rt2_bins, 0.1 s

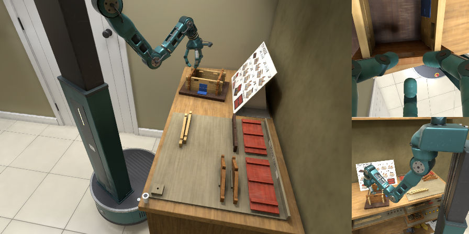R 496 -165 158, -17 -14 -98, -97 18 14, 36, tips 0 -26 152, 23 13 152, -22 13 152. Base. Camera -489 -847 704, 60 50 -62, 64 -77 0

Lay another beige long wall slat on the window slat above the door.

0 121 124 132 128 126 124 200 128 127 128 130 129 128 127 129 128 128 128 128
